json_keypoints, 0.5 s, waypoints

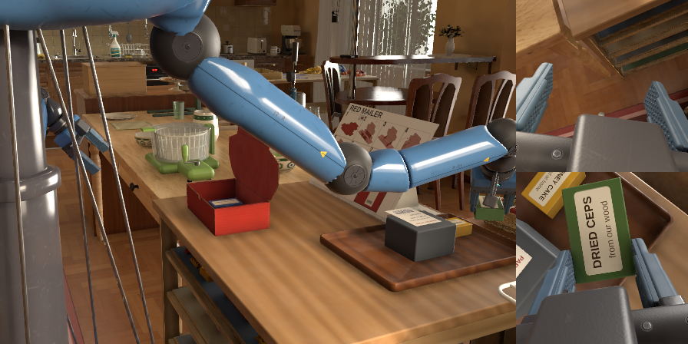R 537 -735 919, 60 3 -80, 10 -99 4, 58. L 457 261 940, 48 -46 -74, -87 -32 -37, 94. Base. Camera -741 -697 1310, 89 36 -27, 38 -93 1
{"right": {"points": [465.8, -737.6, 1015.1, 533.5, -695.8, 917.3, 541.2, -773.3, 920.5]}, "left": {"points": [399.3, 317.0, 1029.4, 407.6, 242.8, 919.5, 507.0, 279.8, 961.2]}, "base": [0.0, 0.0, 0.000]}

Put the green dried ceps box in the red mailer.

{"right": {"points": [383.1, -541.3, 1009.1, 459.1, -522.0, 912.1, 449.3, -589.6, 915.1]}, "left": {"points": [399.5, 317.0, 1029.5, 407.7, 242.9, 919.6, 507.2, 279.8, 961.2]}, "base": [-0.1, 0.0, 0.000]}
